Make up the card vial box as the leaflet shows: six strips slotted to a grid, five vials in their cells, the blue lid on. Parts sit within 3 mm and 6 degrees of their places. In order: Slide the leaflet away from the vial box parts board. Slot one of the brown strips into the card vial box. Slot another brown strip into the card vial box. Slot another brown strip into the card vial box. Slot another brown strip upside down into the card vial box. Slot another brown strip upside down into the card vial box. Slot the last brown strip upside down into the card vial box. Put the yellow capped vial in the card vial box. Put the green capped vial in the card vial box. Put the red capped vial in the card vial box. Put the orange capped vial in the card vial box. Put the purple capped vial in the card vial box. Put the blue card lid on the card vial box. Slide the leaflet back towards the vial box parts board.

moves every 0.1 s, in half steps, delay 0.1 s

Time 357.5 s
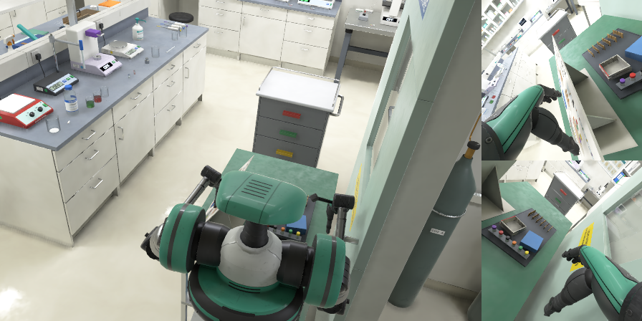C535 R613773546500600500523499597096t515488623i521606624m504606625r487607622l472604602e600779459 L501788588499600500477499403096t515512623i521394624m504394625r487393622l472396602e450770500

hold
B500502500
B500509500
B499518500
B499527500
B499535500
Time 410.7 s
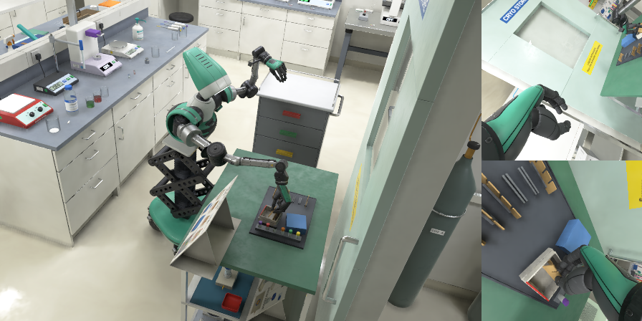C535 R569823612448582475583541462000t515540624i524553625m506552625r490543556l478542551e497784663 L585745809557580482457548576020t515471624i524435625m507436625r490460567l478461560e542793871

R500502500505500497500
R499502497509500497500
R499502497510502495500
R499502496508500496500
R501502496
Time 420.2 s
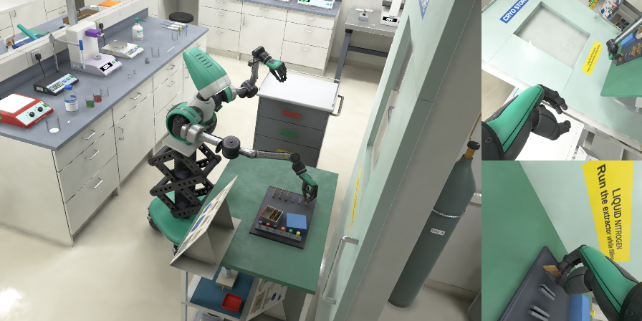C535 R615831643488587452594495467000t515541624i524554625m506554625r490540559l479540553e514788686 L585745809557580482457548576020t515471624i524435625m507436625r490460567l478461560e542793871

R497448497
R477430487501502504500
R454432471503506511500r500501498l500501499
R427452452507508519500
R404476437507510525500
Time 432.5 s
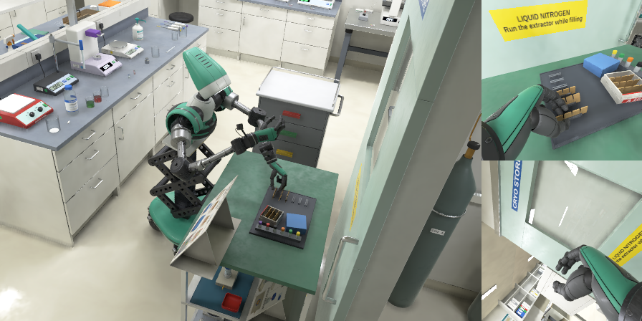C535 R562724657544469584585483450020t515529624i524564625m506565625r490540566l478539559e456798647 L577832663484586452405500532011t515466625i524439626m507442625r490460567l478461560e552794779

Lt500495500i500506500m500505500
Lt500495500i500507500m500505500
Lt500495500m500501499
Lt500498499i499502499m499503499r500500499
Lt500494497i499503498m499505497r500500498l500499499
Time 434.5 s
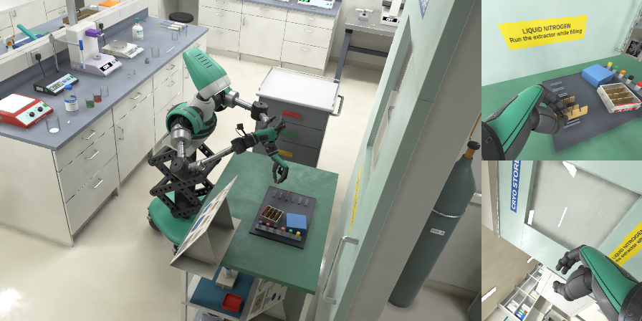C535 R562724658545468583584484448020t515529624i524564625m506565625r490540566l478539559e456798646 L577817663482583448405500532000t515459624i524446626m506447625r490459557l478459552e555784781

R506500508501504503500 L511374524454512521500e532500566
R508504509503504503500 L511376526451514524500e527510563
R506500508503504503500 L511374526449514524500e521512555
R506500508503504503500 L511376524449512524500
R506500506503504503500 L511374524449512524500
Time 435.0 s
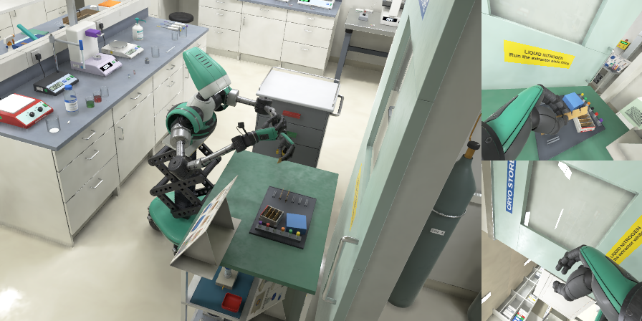C535 R564725659549467581583488445020t515529624i524564625m506565625r490540566l478539559e454796646 L579783668462551422410498543000t515459624i524446626m506447625r490458556l478458551e562783796

R506500508503502503500 L509376524449514524500
R504500508501502503500 L510376522449514524500e500516506
R505500506501504503500 L511378520449512524500
R503500505 L509378519449512522500
R503500505503502503500 L507390517454512521500
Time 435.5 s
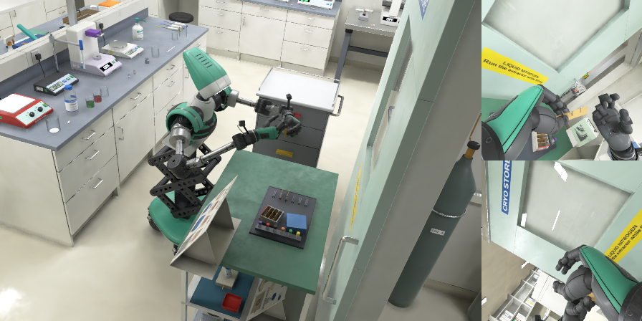C535 R566725661552467579581491442020t515529624i524564625m506565625r490540566l478539559e453793645 L581748674447503415415502553000t515459624i524446626m506447625r490458556l478458551e562787799

R503500505 L508402515459510519500
R503500503501502503500 L505426510468508515500t500491497r500499500
R503500503 L502450507478506510500
L501476503488502505500
hold
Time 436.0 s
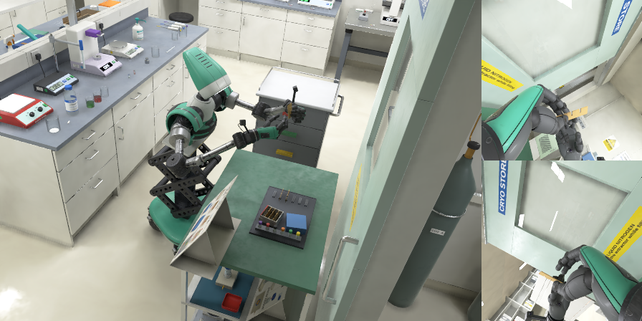C535 R567725662554466577581493441020t515529624i524564625m506565625r490540566l478539559e452791645 L583727677443472423419508558000t515459624i524446626m506447625r490457556l478458551e559791791

hold
hold
R511496512500504500500
R525492522500510500500
R530488530500510500500
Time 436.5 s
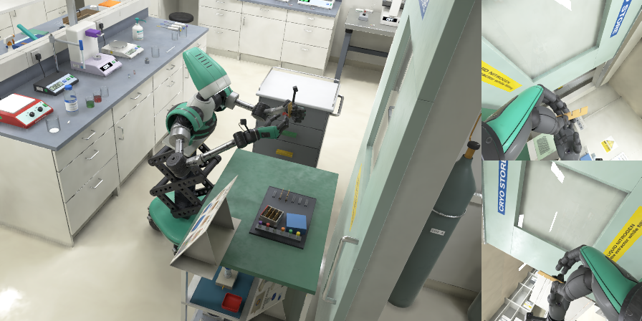C535 R569725663555466576579493440020t515529624i524564625m506565625r490540566l478539559e452790645 L583727677443472423419508558000t515459624i524446626m506447625r490457556l478458551e559791791

R528488532499508502500
R525490529499506502500
R520490523
R510492514500502500500
Re500488500
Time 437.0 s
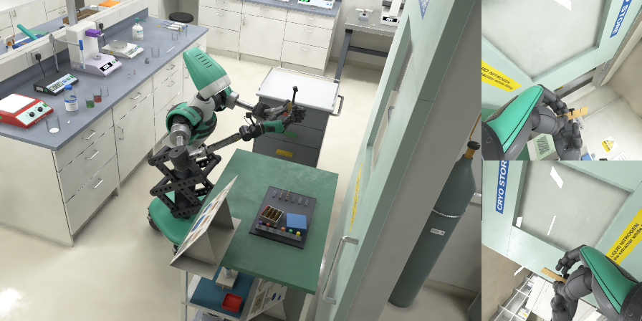C535 R576722670559467573576493435020t515529624i524564625m506565625r490540566l478539559e455780644 L583727677443472423419508558000t515459624i524446626m506447625r490457556l478458551e559791791

R500500500
hold
hold
R508498502
R513498504500502500500
R511498505
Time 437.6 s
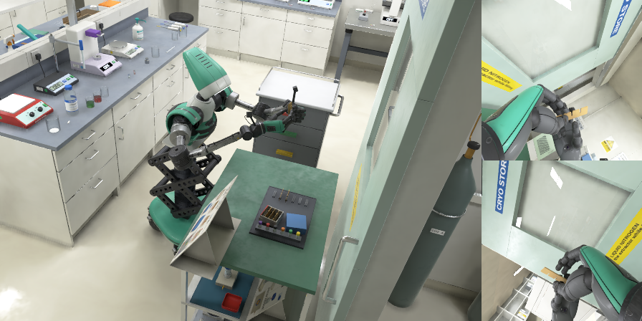C535 R577722670560467573576493435020t515529624i524564625m506565625r490540566l478539559e456779645 L583727677443472423419508558000t515459624i524446626m506447625r490457556l478458551e559791791

Re501490498
hold
hold
Rt500502500i500497500m500498500
Rt500504500i500495500m500496500
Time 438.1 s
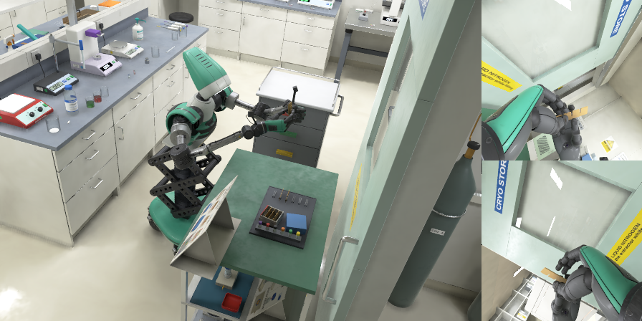C535 R577722671560467573575493434020t515529624i524564625m506565625r490540566l478539559e456777645 L583727677443472423419508558000t515459624i524446626m506447625r490457556l478458551e559791791

R500500500i500495500m500496500
Rt500504500i499494500m500495500
Rt500503500i499494500m500495500
Rt500503500i500494500m500495500
Rt499503500i500494500m500495500
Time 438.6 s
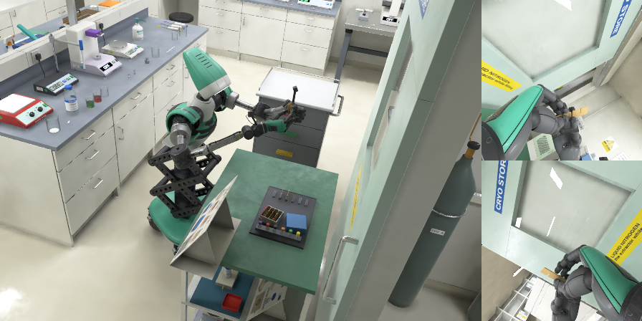C535 R578722671560467573575493434008t516534624i524557626m506558625r490540566l478539559e456777645 L583727677443472423419508558000t515459624i524446626m506447625r490457556l478458551e559791791

Rt499504500m500495500
Rt500499500m500494499
Rt500502499i500498499m500498498
Rt501507497i499496498m500496497r500500498l500501499
Rt501512497i499495498m499495497r500500497l501500497
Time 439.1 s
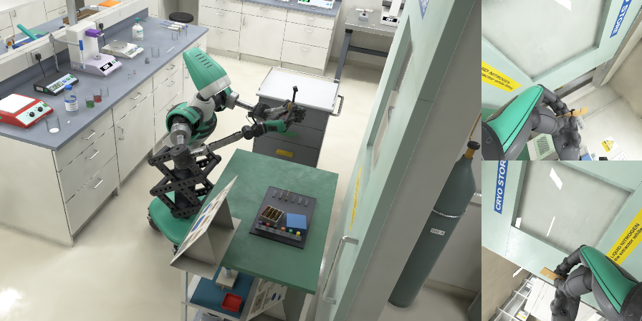C535 R578722671560467572575493434002t515536624i524550625m507555625r490540566l478539559e456778645 L583727677443472423419508558000t515460624i523447625m506447625r490457556l478458551e559791791

Rt501511497l501501497
Ri498495498r500500497
Ri498493498m500494498r500500497l501500498
Ri498493497l500500498
Rr499500497l500500498
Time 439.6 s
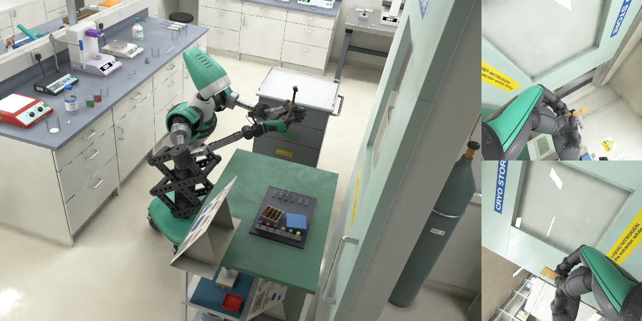C535 R578722671560467572575493434000t515538624i524550626m506554625r491540561l479540555e456778645 L583727677443472423419508557000t514460624i523448625m506447625r490457556l478458551e559791791

Rt501510497l500500498
Rr500501497l500501498e508516502
Rl500501498e518534502
Rr500501498l500501498e522542503
Re525544506
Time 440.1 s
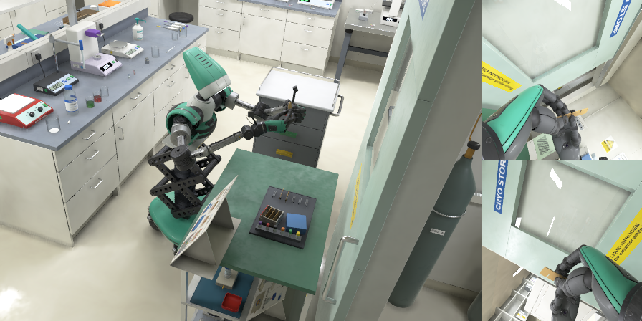C535 R578722671560467573575493434000t515538624i524550625m507554625r490541558l479541553e457781645 L583727677443472423419508557000t514460624i523448625m506447625r490457556l478458551e559791791

R500498500e529548509
Rr500501499l500501499e532550512
Re535554515
R500498500e540554519
Re545556524
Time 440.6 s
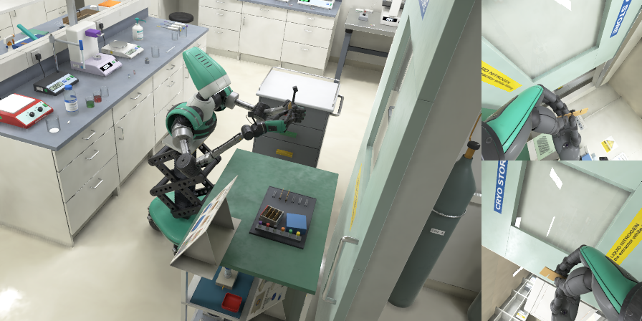C535 R578722671560467573575493435000t515538624i524550625m507553625r490542556l478542551e467796648 L583727677443472423419508557000t514460624i523448625m506447625r490457556l478458551e559791791

R500498500e549556532
R498498499e553554537
Re557552545
Re560548550
R501498498t501511497i498493498m500499500r499501500e563540555
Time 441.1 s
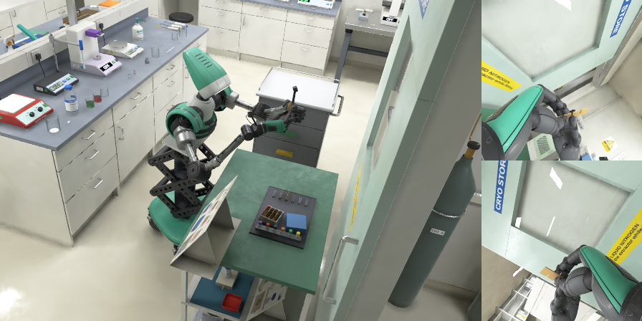C535 R577722671560467573576493435000t515538624i524550625m506551624r490542556l478542551e478807656 L583727677443472423419508557000t514460624i523447625m506447625r490457556l478458551e559791791

Re557534553
hold
R500498500
R498498499500502500500
hold
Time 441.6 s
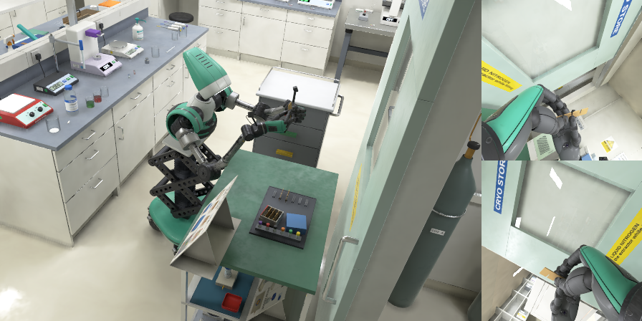C535 R578722671560467573576493435000t515537625i523549625m507551625r490543556l478542551e488814665 L583727677443472423419508557000t514460624i523447625m506446625r490457556l478458551e559791791

hold
Lt500494498i500502499m500503499
Lt500499500i500501500m500501500
Lt500501500i500499500m500499500
Lt500502500i500499500m500499500
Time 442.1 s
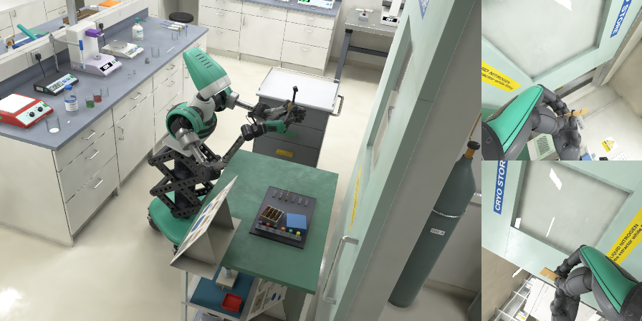C535 R578722671561467573575493434000t515537625i523549625m507551625r490543556l478542551e488814665 L583727677443472423419508557000t514460624i524446626m506445626r490457556l478458551e559791791

Lt500502500i500498500m500498500
Lt500503500i500497500m500498499
Lt500508500i500491500m500492499r500502502l500501501
Lm500491499r500501504l501502505
Lt501506500m500492499r500503505l501503505
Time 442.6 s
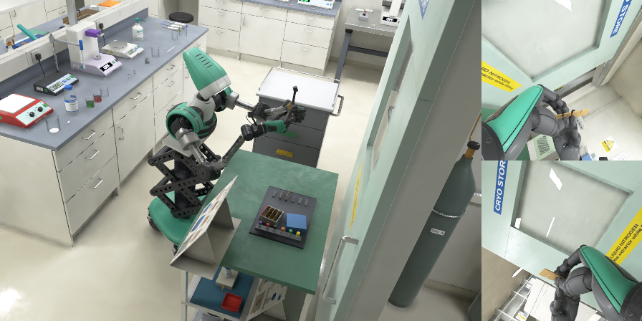C535 R578722671561467573575493434000t515538625i523549625m507552625r490543556l478542551e488814665 L583727677443472423419508558012t514466624i524440626m507439625r490458557l478458551e559791791

Lm500498500r500501506l501502505
Rt502511496i499495498 Ll500500503
Lm500502501r500499503l500500503
Lr500500502
Lm500501500r500500502
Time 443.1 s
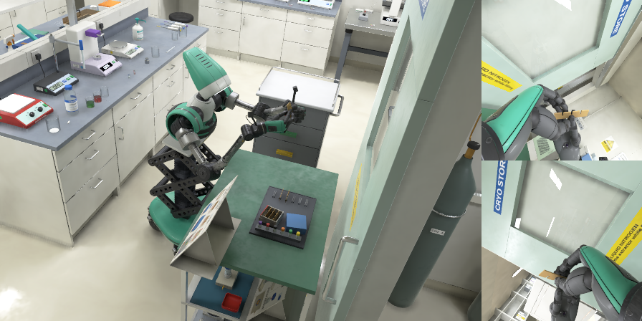C535 R578722671561467573575493434000t515538624i524549625m507553625r490543556l478542551e488814665 L583727677443472423419508558020t515470624i524436626m507435625r490460564l478461558e559791791

R500506492501502504500 L501500503l501500501
R504518472498506514500 L503500505
R510534449496512526500 L506502508
R512548426495516536500 L505502510
R517560413495520544500 L507504513
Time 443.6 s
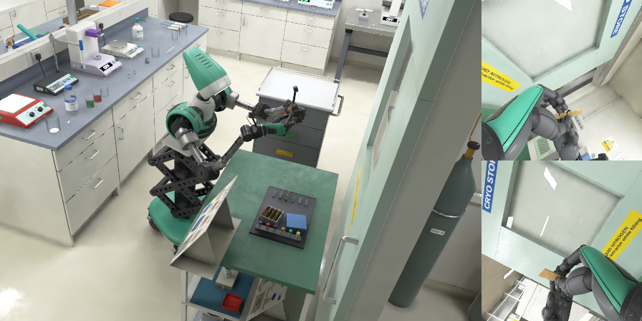C535 R579728663568477569571502430000t515538624i524549625m507553625r490543556l478542551e484810661 L584727678443472423419508558020t515470624i524436626m507435625r490460566l479461559e559792791

R517564405493522550500 L508502515
R520566402492522552500 L510504516
R520566402492522552500 L511504518
R519568403492522554500 L511506518
R519568403492524554500 L511506520e505504518
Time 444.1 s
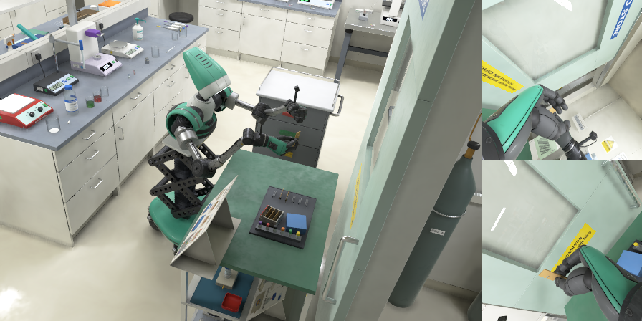C535 R585744640582511556553523419000t515538624i524549625m507553625r490543556l478542551e482800655 L586728681443472423419508557019t515470624i524436626m506436625r490460566l479461559e560793794

R515572410491526556500t503511496i498493497m499497498 L509506524
R509574425490526558500 L509506526
R497576441490528560500 L509510526
R488576457489528562500 L507508525
R482578469489528562500 L507506525
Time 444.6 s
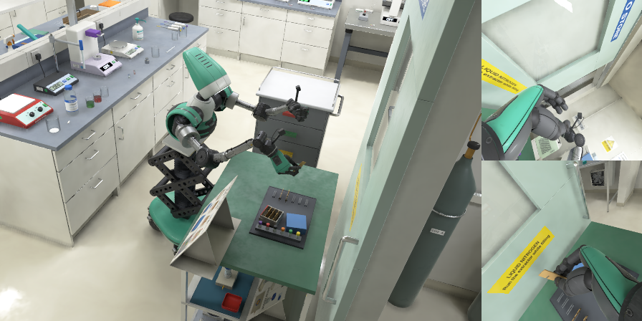C535 R587766617575555536518536408000t515538624i524549625m506553625r490543556l478542551e487784655 L588731687443472423418508557019t515470624i524436626m506436625r490460566l479461559e561795798

R476576482490526560500 L506504523
R471578491490526560500 L504506520
R467580498489526562500 L505506518
R465582504489526562500 L503504516
R465582506490526560500 L506504514
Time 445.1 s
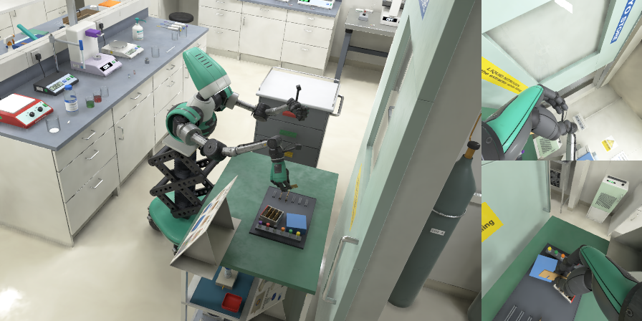C535 R577790610537592514474525407000t515538624i524549625m506553625r490543556l478542551e498775664 L590733693443472423419508558019t515470624i524436626m506436625r490460566l479461559e561799803

R467584506491524556500 L504504514
R470584508492520548500 L503502511
R479558508493512529500e548482563 L501500509
R492524506496504513500e523488534
hold
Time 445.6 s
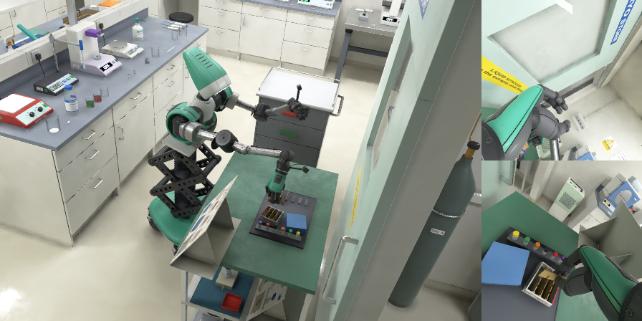C535 R568809611501600506452506413000t515538624i524549625m506553625r490543556l478542551e509771678 L592733696443472423418508557019t515470624i524436626m506436625r490460566l479461559e561799805

L498502499
hold
hold
hold
L497498501
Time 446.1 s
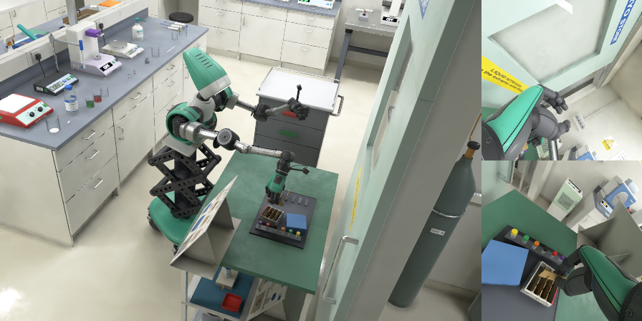C535 R568809611500600505452504412000t515538624i524549625m506553625r490543556l478542551e509771678 L591733696443472423419508558019t515470624i524436626m506436625r490460566l479461559e562800805

L497498501
hold
hold
B500497503
B501487514
B502472530
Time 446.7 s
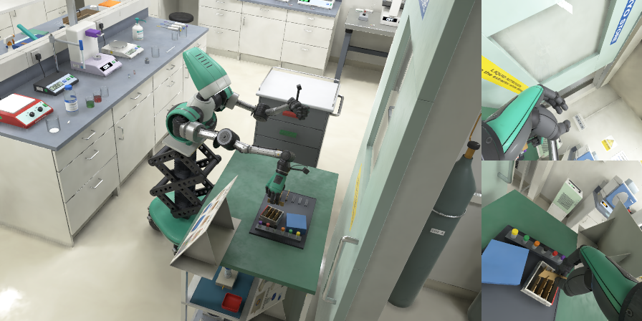C535 R569809611500600505453504412000t515538624i524549625m506553625r490543556l478542551e509771678 L591733697443472423418508557019t515470624i524436626m506436625r490460566l479461559e561800805

Rt504511496i497492497m500497499 B503460542
B503455547
B503459543
B502471531
hold
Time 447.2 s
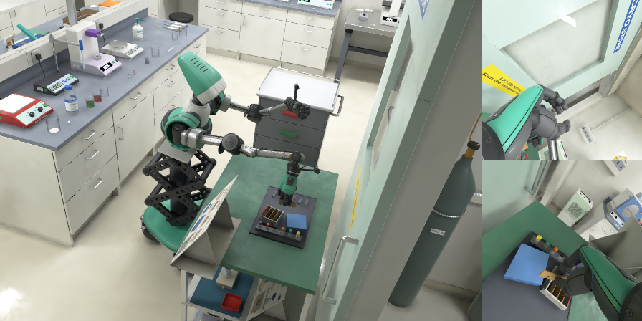C535 R585810609500600505466505406000t515538624i524549625m506553625r490543556l478542551e518771667 L595733697455472415411508545019t515470624i524436626m506436625r490460566l479461559e549800801

hold
hold
hold
hold
hold
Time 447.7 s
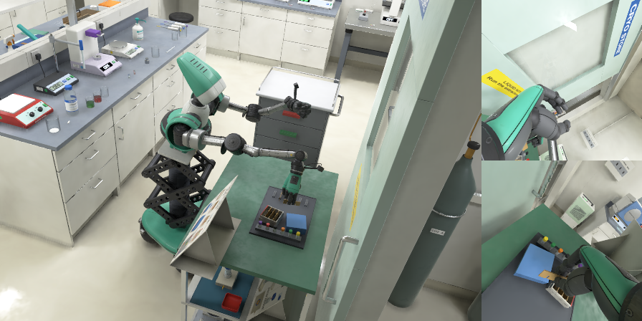C535 R588809611499600505468504405000t515538624i524549625m506553625r490543556l478542551e518771667 L596733699456472415410508543019t515470624i524436626m506436625r490460566l479461559e549800801

hold
hold
R482500503497510503500e493536469
R468504503494520506500e485554455
R465508499493520508500
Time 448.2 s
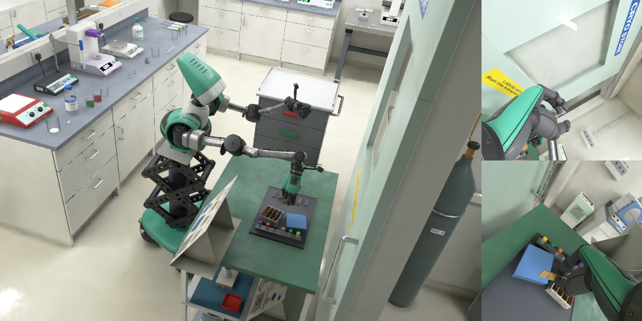C535 R585809611498600503463502407000t515538624i524549625m506553625r490543556l478542551e516777662 L596733699456472415410508543019t515470624i524436626m506436625r490460566l479461559e549800801

R470504501496516507500
R478498504496514505500e490502484
R478502504496514505500e487488481
R478502504494514505500e486476477
R474504502496514505500e484468476
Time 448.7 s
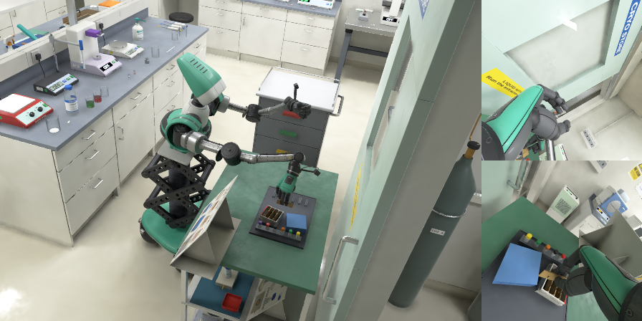C535 R579810611493600499450496413000t515538624i524549625m506553625r490543556l478542551e513777657 L596733699456472415410508543019t515470624i524436626m506436625r490460566l479461559e549800801

R465512499495518509500e485464481
R458518502495524511500e487464488
R456524501495526511500e490472493
R466528500496520507500e495490494
R479530500497512503500e499504496
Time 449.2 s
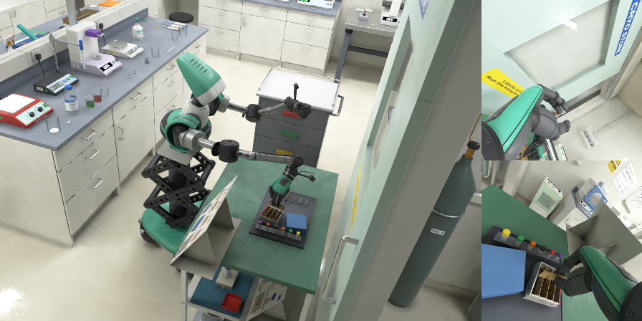C535 R569815611485599496436487425000t515538624i524549625m506553625r490543556l478542551e510771653 L596733699456472415410508543019t515470624i524436626m506436625r490460566l479461559e549800801

R491520501499506502500e501508498
hold
R499502502
hold
hold
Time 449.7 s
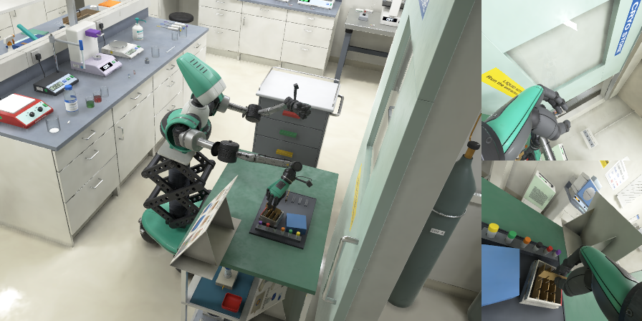C535 R567819611483599496433485427000t515538624i524549625m506553625r490543556l478542551e510771652 L596733699456472415410508543019t515470624i524436626m506436625r490460566l479461559e549800801

hold
hold
R501500498
R499500497
hold
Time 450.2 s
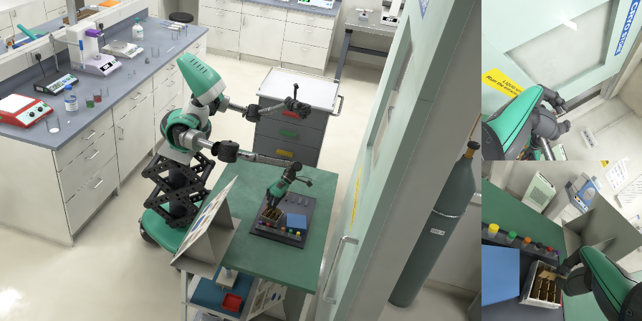C535 R567819611483599496433485427000t515538624i524549625m506553625r490543556l478542551e510772653 L596733699456472415410508543019t515470624i524436626m506436625r490460566l479461559e549800801

hold
hold
hold
R503504499499500504500
R503508499498498508500
R502512501
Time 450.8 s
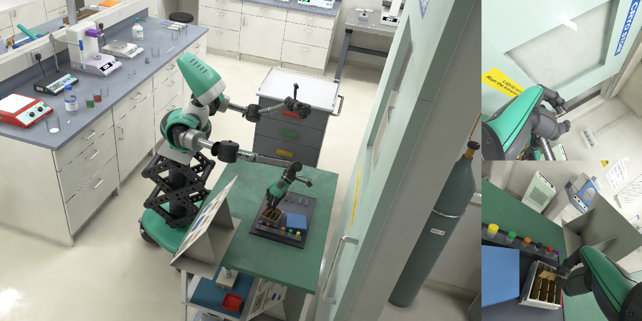C535 R567819611483598495433485427000t515538624i524549625m506553625r490543556l478542551e510772653 L596733699456472415410508543019t515470624i524436626m506436625r490460566l479461559e549800801

R500510500
R500508500
R500506500
R503504499
R504502499
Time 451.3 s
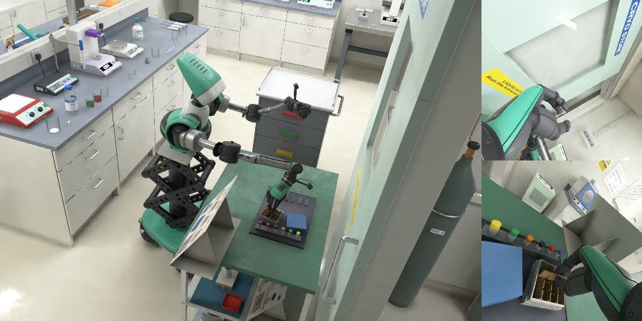C535 R567822611480598494434483427000t515538624i524549625m506553625r490543556l478542551e512774655 L596733699456472415410508543019t515470624i524436626m506436625r490460566l479461559e549800801

R500504500496500492500
R496508501492500485500
R493508502491500482500
R492506504492500485500
R494506505495500490500
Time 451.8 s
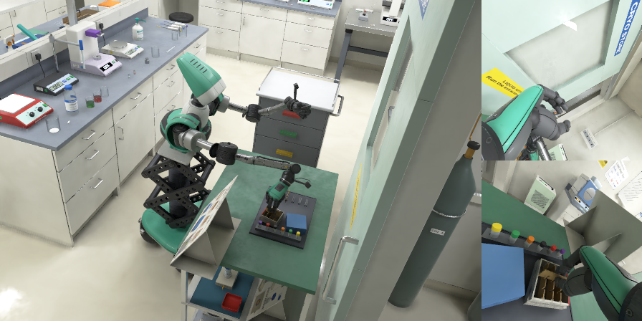C535 R567823611490599489432485428000t515538624i524549625m506553625r490543556l478542551e506772647 L596733699456472415410508543019t515470624i524436626m506436625r490460566l479461559e549800801

R497508503497500495500
R497508501499500497500
R498508499
R498504499
hold
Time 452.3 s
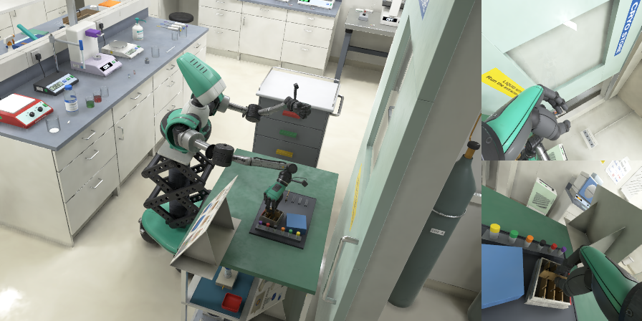C535 R567825611493599487432486428000t515538624i524549625m506553625r490543556l478542551e504772645 L596733699456472415410508543019t515470624i524436626m506436625r490460566l479461559e549800801

hold
hold
R500500500501498498500
R500502500501494496500
hold
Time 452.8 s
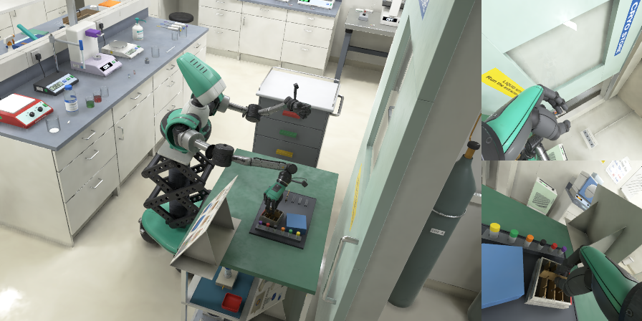C535 R567826611494599487432486428000t515538624i524549625m506553625r490543556l478542551e503772645 L596733699456472415410508543019t515470624i524436626m506436625r490460566l479461559e549800801

hold
hold
hold
Rt501495500i500502501m499503500
Rt501496500
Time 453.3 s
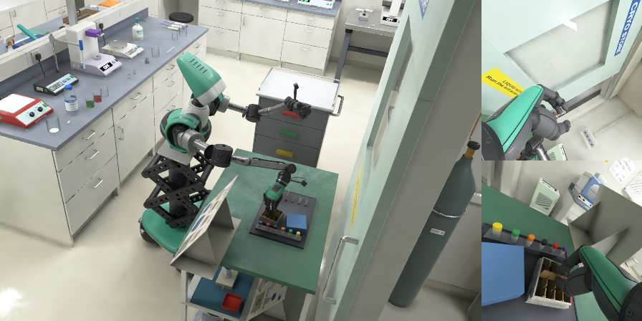C535 R567826611495599487434487426000t515537624i524549625m506554625r490543556l478542551e502772644 L596733699456472415410508543019t515470624i524436626m506436625r490460566l479461559e549800801

Rt502496500i500502501
Rt501494500i500502501m500503500
Rt500493501i500502501
Rt499491501m501501500
Rt499495501i500502501
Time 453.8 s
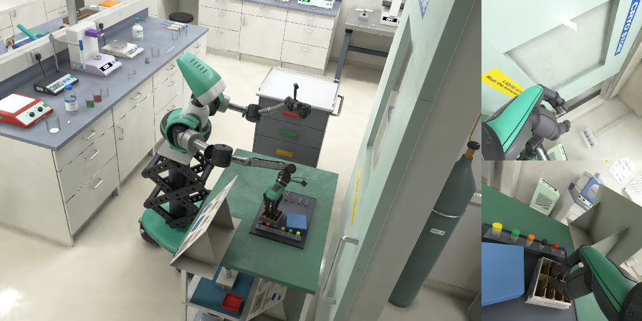C535 R567826611495599487434487426008t517532624i524552626m506558625r490543556l478542551e502772644 L596733699456472415410508543019t515470624i524436626m506436625r490460566l479461559e549800801

Rt500498501
Rt500503500
Rt500504500i501502500
Rt500504500i501502500
Rt500504500i500501500
